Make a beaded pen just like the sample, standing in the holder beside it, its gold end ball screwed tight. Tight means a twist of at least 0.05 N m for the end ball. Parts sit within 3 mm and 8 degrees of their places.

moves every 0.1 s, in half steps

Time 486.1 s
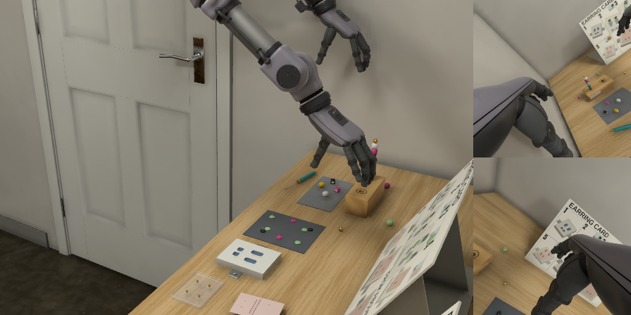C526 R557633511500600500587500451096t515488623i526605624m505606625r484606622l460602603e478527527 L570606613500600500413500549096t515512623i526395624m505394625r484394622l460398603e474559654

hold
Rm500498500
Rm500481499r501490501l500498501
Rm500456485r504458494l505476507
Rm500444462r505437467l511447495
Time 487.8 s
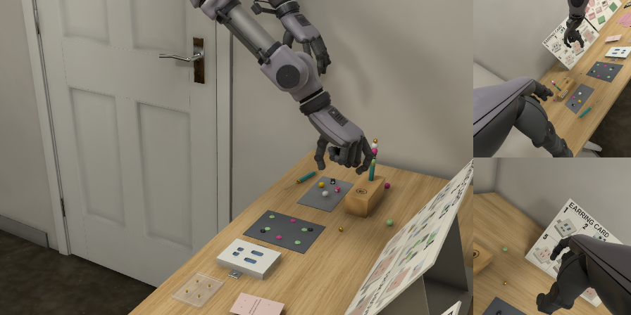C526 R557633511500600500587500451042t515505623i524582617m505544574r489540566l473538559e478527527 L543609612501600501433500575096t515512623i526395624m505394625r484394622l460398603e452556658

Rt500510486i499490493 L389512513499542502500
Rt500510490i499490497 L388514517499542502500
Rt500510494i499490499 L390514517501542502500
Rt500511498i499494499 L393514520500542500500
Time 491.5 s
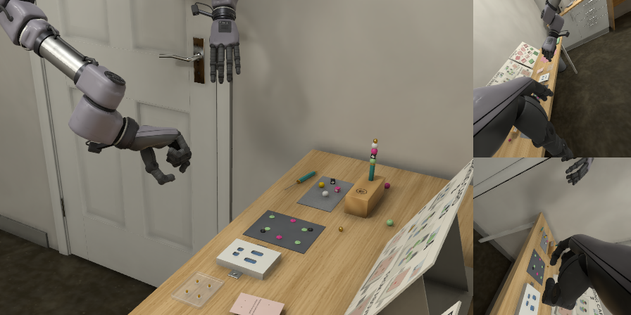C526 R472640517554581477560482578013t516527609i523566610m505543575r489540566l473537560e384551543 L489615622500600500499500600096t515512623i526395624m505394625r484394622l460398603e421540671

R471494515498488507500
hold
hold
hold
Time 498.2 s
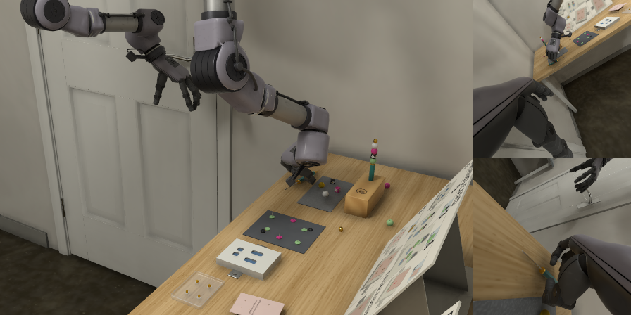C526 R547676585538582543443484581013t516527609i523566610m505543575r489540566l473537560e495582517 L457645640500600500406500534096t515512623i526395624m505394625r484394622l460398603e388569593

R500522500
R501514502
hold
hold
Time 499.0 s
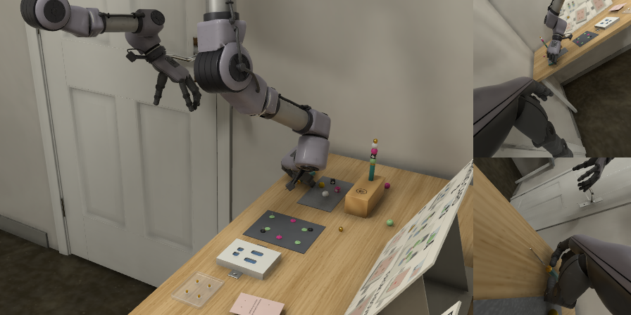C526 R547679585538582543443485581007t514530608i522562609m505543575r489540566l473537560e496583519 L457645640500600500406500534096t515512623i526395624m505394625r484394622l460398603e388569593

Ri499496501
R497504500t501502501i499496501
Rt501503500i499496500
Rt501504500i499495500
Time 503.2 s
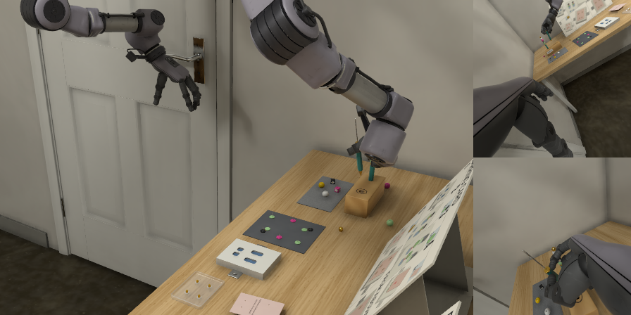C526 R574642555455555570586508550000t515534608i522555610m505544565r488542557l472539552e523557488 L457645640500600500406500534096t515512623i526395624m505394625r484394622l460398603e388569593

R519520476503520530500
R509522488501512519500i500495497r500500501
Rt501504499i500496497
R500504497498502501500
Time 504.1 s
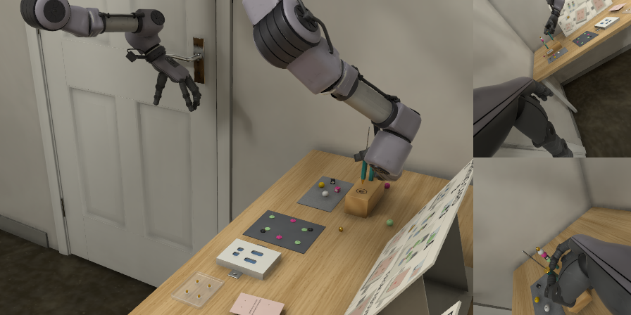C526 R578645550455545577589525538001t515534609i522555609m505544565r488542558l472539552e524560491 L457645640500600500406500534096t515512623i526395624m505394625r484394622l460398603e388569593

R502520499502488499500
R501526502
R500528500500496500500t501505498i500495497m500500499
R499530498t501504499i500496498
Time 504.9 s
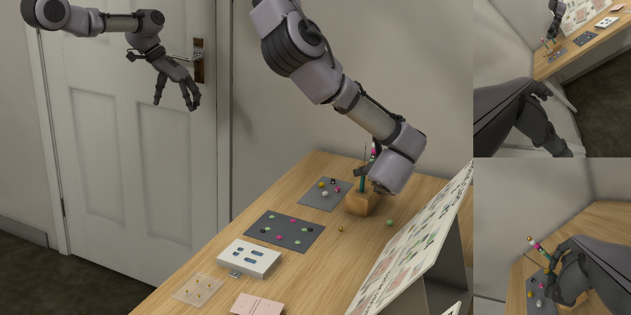C526 R577654550451544575587524543001t515534609i522555609m505544565r488542558l472539552e528568504 L457645640500600500406500534096t515512623i526395624m505394625r484394622l460398603e388569593

R500512500
R499508498
R500504500
hold
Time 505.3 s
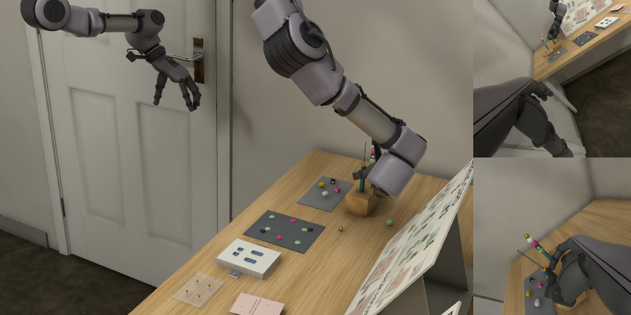C526 R577656550451544575587524543001t515534609i522555609m505544565r488542558l472539552e529569506 L457645640500600500406500534096t515512623i526395624m505394625r484394622l460398603e388569593

hold
hold
R500490500
R500482500
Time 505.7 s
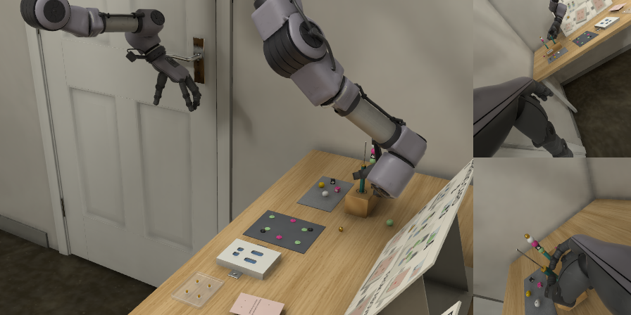C526 R577656550451545575587524543001t515534609i522555609m505544565r488542558l472539552e529568505 L457645640500600500406500534096t515512623i526395624m505394625r484394622l460398603e388569593

R500478497
R500480497
R500486500
hold
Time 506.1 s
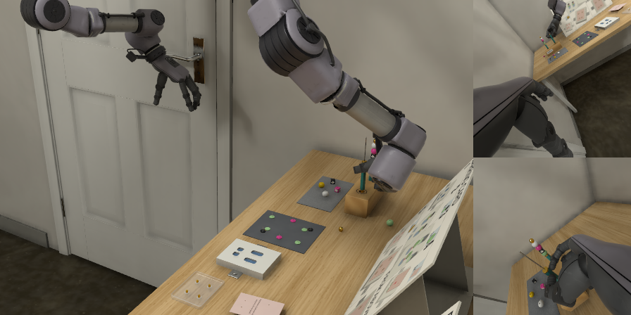C526 R577652549451545575587524543001t515534609i522555609m505544565r488542558l472539552e527566500 L457645640500600500406500534096t515512623i526395624m505394625r484394622l460398603e388569593

hold
hold
hold
R501500502502492499500
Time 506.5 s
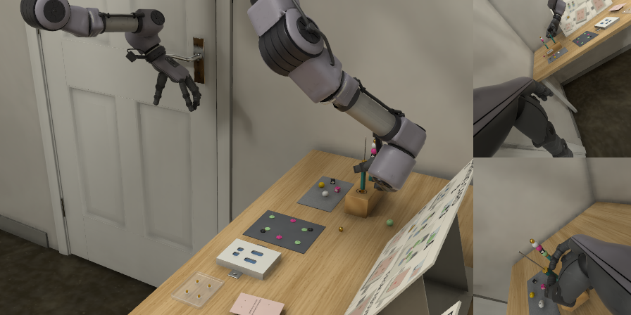C526 R577652550451545575587524543001t515534609i522555609m505544565r488542558l472539552e527566500 L457645640500600500406500534096t515512623i526395624m505394625r484394622l460398603e388569593

R500500503503482500500
R504500505503478500500
R502502503501478502500
R501502502501480502500
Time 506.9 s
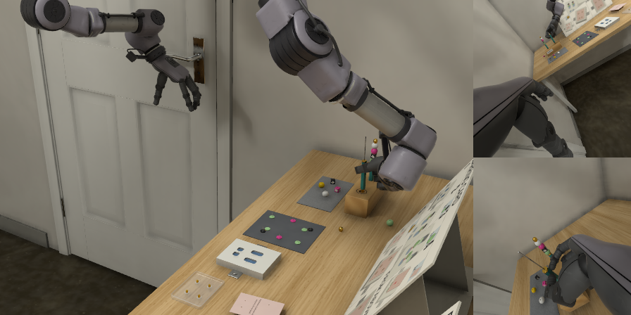C526 R577652550443543569582523553001t515534609i522555609m505544565r488542558l472539552e533567507 L457645640500600500406500534096t515512623i526395624m505394625r484394622l460398603e388569593

R500500503501482502500
R500498503501488502500m500500499
hold
R500500500500498500500t500504498
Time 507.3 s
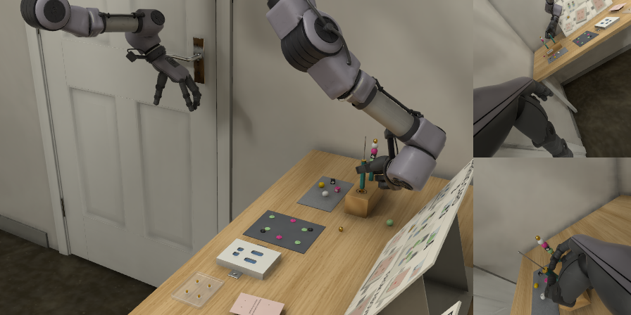C526 R577652550435542564575524561001t515534609i522555609m505544565r488542558l472539552e538568513 L457645640500600500406500534096t515512623i526395624m505394625r484394622l460398603e388569593

R500502500
hold
hold
R500506497500502500500
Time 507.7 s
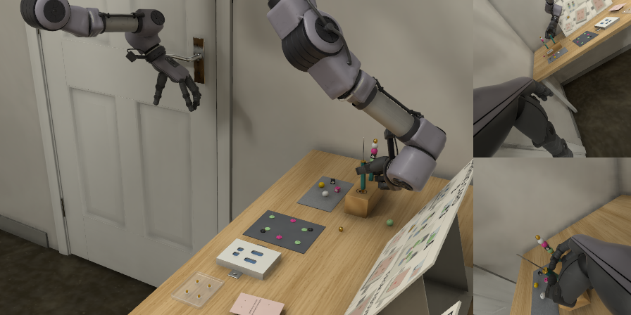C526 R577652550435542563575523562000t514534609i522555609m505544565r488542558l472539552e538568514 L457645640500600500406500534096t515512623i526395624m505394625r484394622l460398603e388569593

R500512497
R500514500499502498500
R500510503498500497500
R499510498495500496500
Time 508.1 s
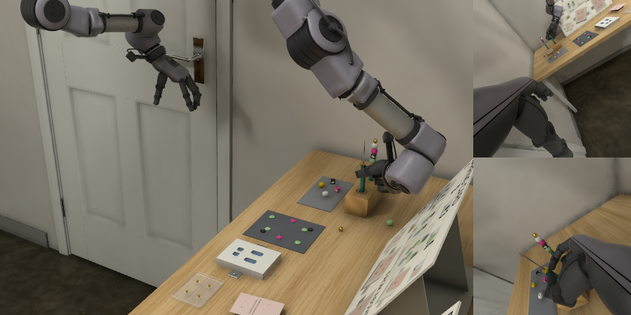C526 R577654550436543564576523561000t514534609i522555609m505544565r488542558l472539552e540568517 L457645640500600500406500534096t515512623i526395624m505394625r484394622l460398603e388569593

R502510499495500496500
R503510498496500495500
R504508499496500495500
R502506499
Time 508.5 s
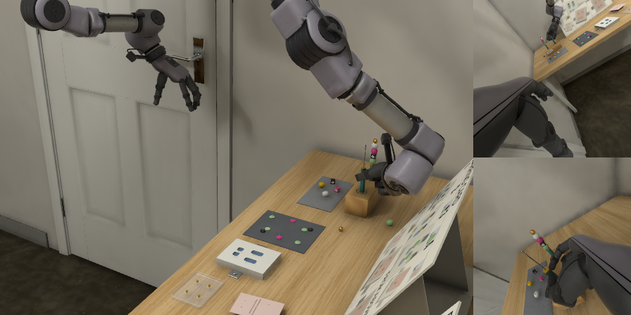C526 R577656550438547562577523560000t514534609i522555609m505544565r488542558l472539552e540568517 L457645640500600500406500534096t515512623i526395624m505394625r484394622l460398603e388569593

hold
hold
hold
R500506500496500495500
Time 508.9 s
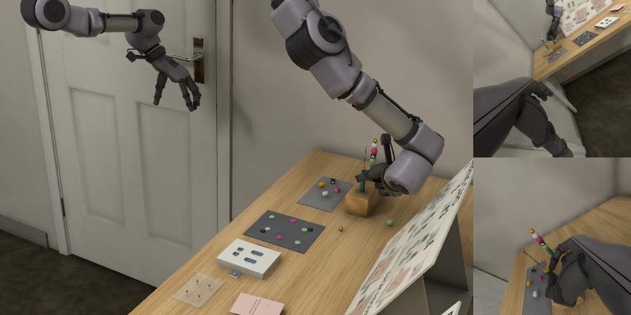C526 R577657549438548562577523560000t514534609i522555609m505544565r488542558l472539552e540568517 L457645640500600500406500534096t515512623i526395624m505394625r484394622l460398603e388569593

R502514499492500493500
R502518499491502492500
R503518500491502492500
hold
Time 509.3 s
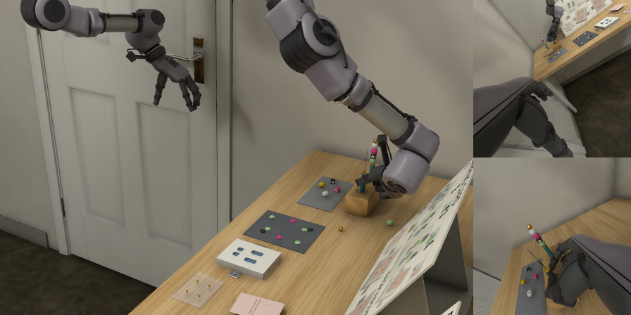C526 R578660549441554560578522558001t514534609i522555609m505544565r488542558l472539552e537569515 L457645640500600500406500534096t515512623i526395624m505394625r484394622l460398603e388569593

R499504498498500497500
hold
hold
R500500500
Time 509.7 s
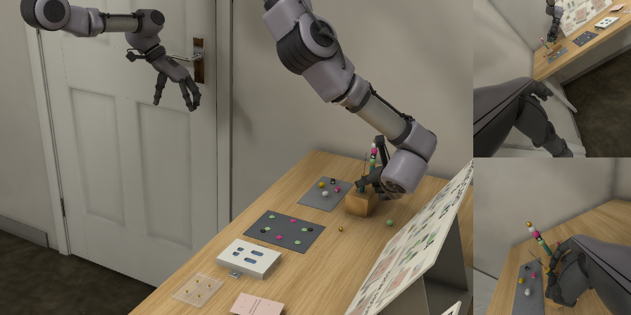C526 R578661549442555559579521558001t514534609i522555609m505544565r488542558l472539552e536570514 L457645640500600500406500534096t515512623i526395624m505394625r484394622l460398603e388569593

hold
Rt502503499i500498500m500500501l500500501
Rt502497506i501508510m500500502
Rt498478515i502528517m500499505r500499502l500499502
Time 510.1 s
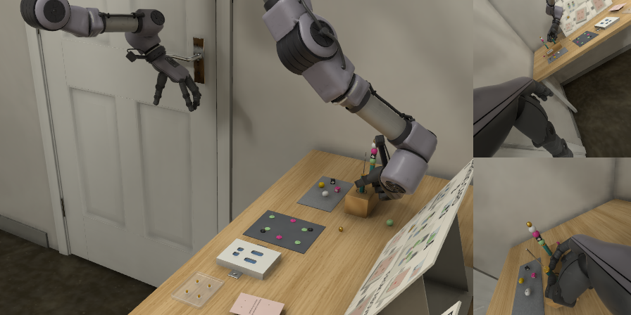C526 R578661549442556559579521558001t515534610i522556612m505544565r488542558l472539553e536570514 L457645640500600500406500534096t515512623i526395624m505394625r484394622l460398603e388569593

Rt499463515i504543514m500500506r500499505l500499503
Rt501460508i504539505m500500506r500498507l500499505
Rt503476501m500500505r500499506l500499505
Rt502488498i501509498l500499504
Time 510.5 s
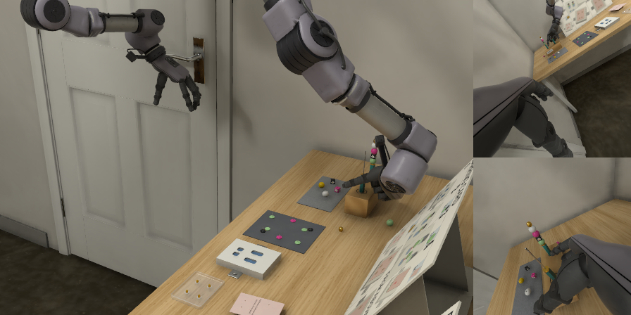C526 R578661549442556559579521558065t515493624i526602625m505544573r489540565l473538558e536570514 L457645640500600500406500534096t515512623i526395624m505394625r484394622l460398603e388569593

Rt500495498
hold
hold
Rt500499500
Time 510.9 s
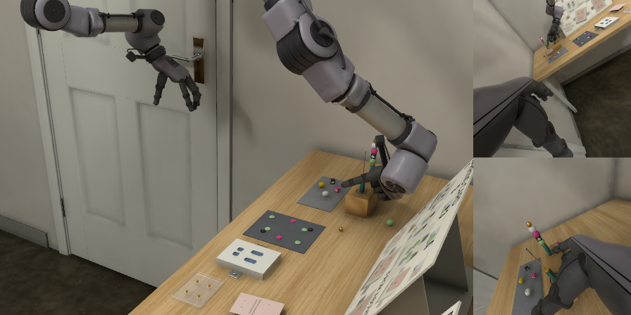C526 R578661549442556559579521558071t515488623i526605625m505543574r489540566l473537560e536570514 L457645640500600500406500534096t515512623i526395624m505394625r484394622l460398603e388569593

R503490498499500498500t500510502i500497501
R504468495496502498500t500514502i499493501
R504446492494502495500t500516501i499490501
R504422489490502493500t500512500i499490500
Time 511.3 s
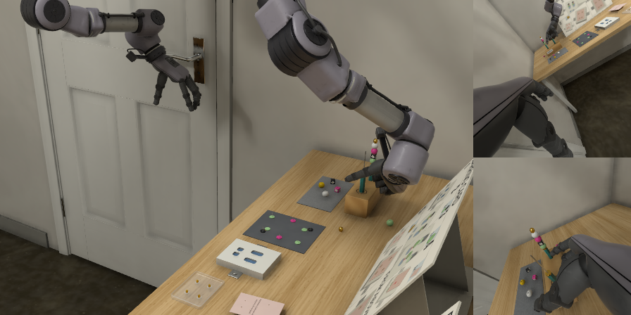C526 R578657549442557558579522557058t515499625i525600626m505544574r489540566l473537560e530567504 L457645640500600500406500534096t515512623i526395624m505394625r484394622l460398603e388569593

R509406488487504490500t500510500i499490500
R516414478480506483500t500510500i499490500
R523440468473508477500t500511500i499489500
R528478467475508479500t500512500i499489500
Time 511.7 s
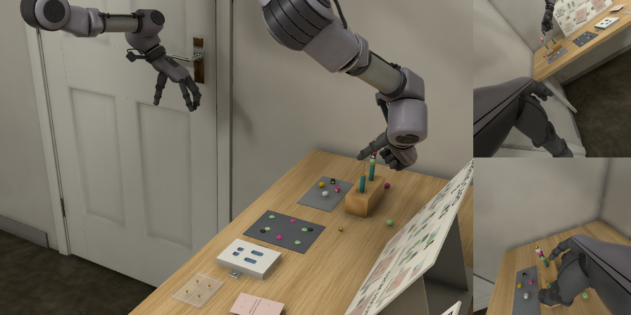C526 R582640543452572550584520551035t515514624i524585626m505544574r489540566l473537560e528548483 L457645640500600499406500534096t515512623i526395624m505394625r484394622l460398603e388569593

R526508468479506481500t500509500i499489500
R525538469477508479500t500507500i499489500
R527554465469508475500t500507500i499489500
R523560471467510472500t500498500i500498500
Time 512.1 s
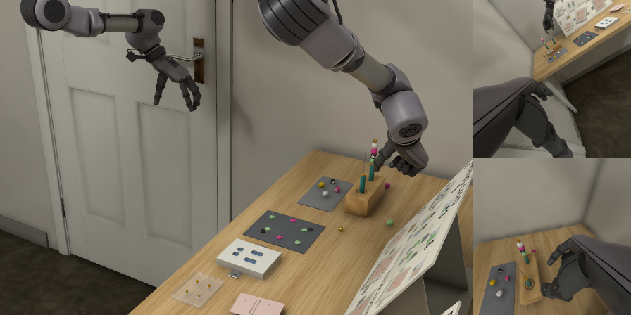C526 R588646536466586538589516543018t515524625i523571626m505544574r489540566l473537560e525549483 L457645640500600500406500534096t515512623i526395624m505394625r484394622l460398603e388569593

R516558478464510472500t500505499i499493499m500500499r500500499l500500499
R509558486463510470500t500501500i500497500m500500501r500499500l500501500
R507564490461512467500t500501500i500497500m500500501r500500501l500501500
R505564496463512467500m500500501r500500501l500500501
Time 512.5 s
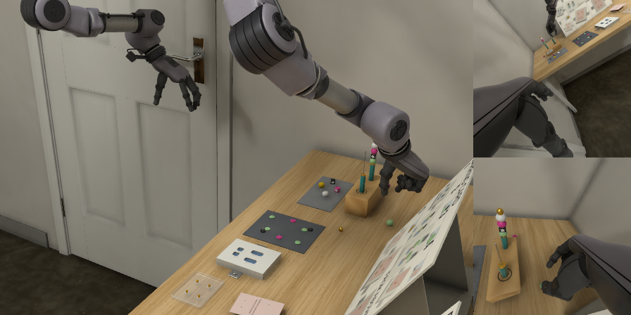C526 R591656532483597519593509535013t515526624i522566626m505543574r489540566l473538559e512564491 L457645640500600500406500534096t515512623i526395624m505394625r484394622l460398603e388569593

R500556500469508475500t499500500i500499500
R501540502477506482500t500506499i499494499m500500499r500500499l500499499
R502522499t500502500i500499500l500500499
hold
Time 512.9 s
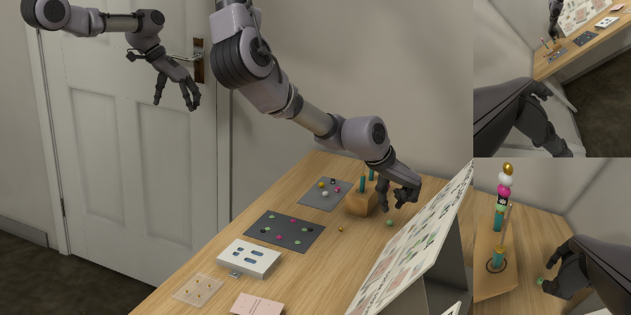C526 R592666531499600501596500529009t515529624i522563625m505544574r489540566l473537559e505574502 L457645640500600500406500534096t515512623i526395624m505394625r484394622l460398603e388569593

R500502497499500498500
Rr500500501l500500501
hold
hold
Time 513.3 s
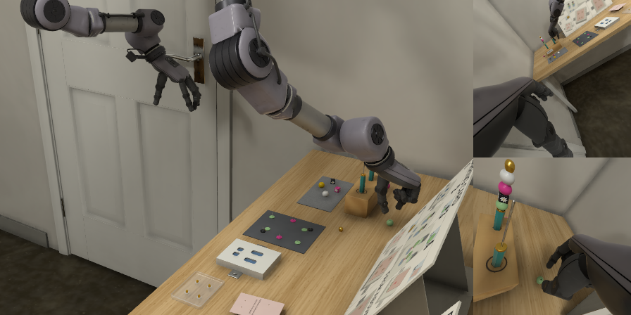C526 R592666530500600500596500529012t515527624i522565626m505543574r489540566l473538559e504574502 L457645640500600500406500534096t515512623i526395624m505394625r484394622l460398603e388569593

R500516500
R499530498
R500534500
R500530497
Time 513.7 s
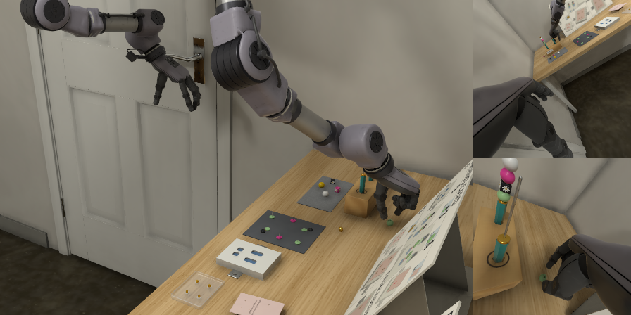C526 R592670530500600500596500529012t515527624i522565626m505543574r489540566l473538560e505576505 L457645640500600500406500534096t515512623i526395624m505394625r484394622l460398603e388569593

R502524499
R497520500
R498512501
hold
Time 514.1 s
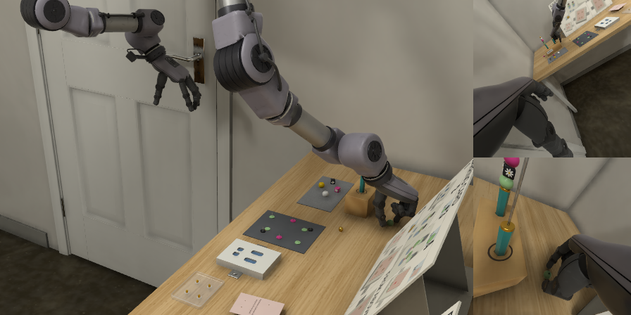C526 R592675530500600500596500529012t515527624i522565626m505543574r489540566l473538560e506578509 L457645640500600500406500534096t515512623i526395624m505394625r484394622l460398603e388569593

hold
Rt500502500i500498500
Rt500505500i500495500
Rt500505500i500495500
Rt500505500i500494500
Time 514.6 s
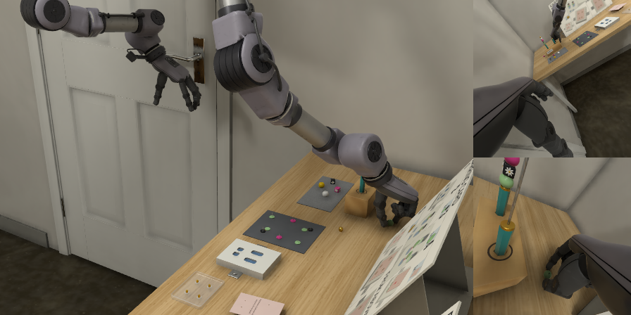C526 R592675530500600500596500529006t515531624i522561626m505543574r489540566l473538560e506578509 L457645640500600500406500534096t515512623i526395624m505394625r484394622l460398603e388569593

Rt500504500i500494500
Rt500504500i500494500
Ri500496499r500500499
Rt501507498i499493497m500500498r500500497l500500498
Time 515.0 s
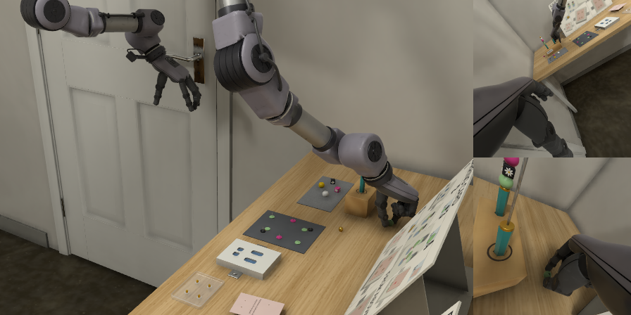C526 R592675530500600500596500529003t515533625i521558627m505543574r489540566l473538560e506578509 L457645640500600500406500534096t515512623i526395624m505394625r484394622l460398603e388569593

Rt501508497m500500497
Rt501511497i499491497m500500497r500500497l500500497
Rt502510497m500500497r500500497
Ri499490497m500500497r500500497l500500498
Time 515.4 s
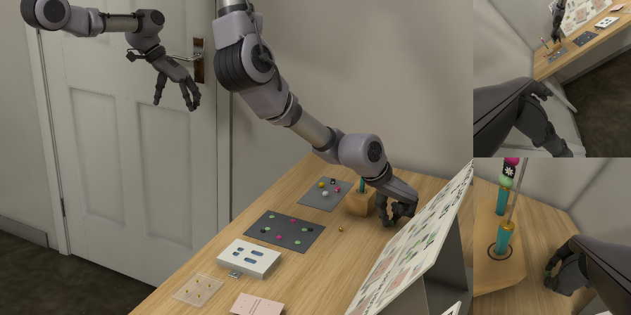C526 R592675530500600500596500529001t513534624i521558626m505544570r489540562l473538557e506578509 L457645640500600500406500534096t515512623i526395624m505394625r484394622l460398603e388569593

Rt503509498m500500497r500500497l500500498
R500496500
R500476503500504500500m500500497r500501498l500500498
R496452505500508500500
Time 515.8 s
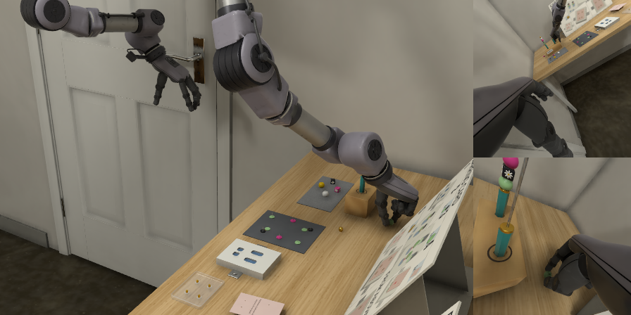C526 R592675530500600500596500528001t514534625i521558626m505544568r489540560l473538555e506577508 L457645640500600500406500534096t515512623i526395624m505394625r484394622l460398603e388569593

R495426506500510500500
R490410510500512500500m500501498r500501498l500501498
R487400517500514500500
R482404523500516500500
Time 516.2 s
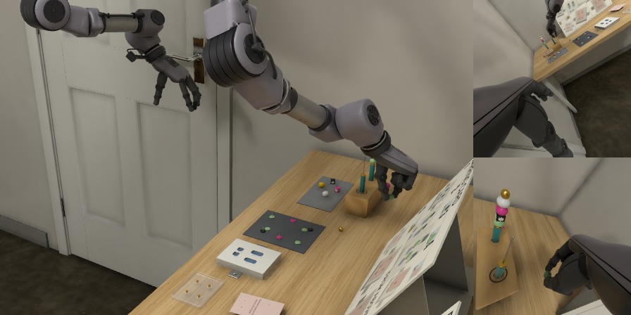C526 R590656532500600500598500519002t514534625i521558626m505544564r488542557l473538553e502570496 L457645640500600499406500534096t515512623i526395624m505394625r484394622l460398603e388569593

R473408535501516502500
R465414543501514502500
R460424550500514500500
R459434553500514500500
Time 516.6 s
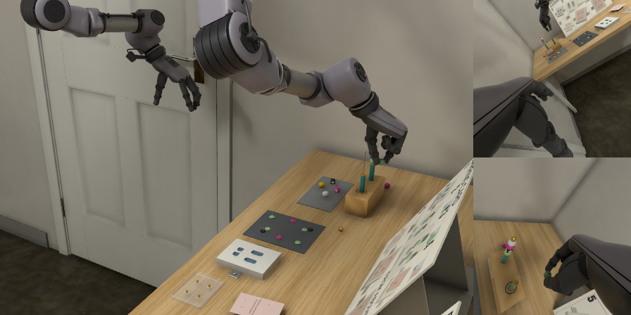C526 R584638540501600500600499509002t514534625i521558626m505545564r488542557l473539552e498565490 L457645640500600499406500534096t515512623i526395624m505394625r484394622l460398603e388569593

R464460546501512502500
R472484536
R484498522
Rt504509498l500501500
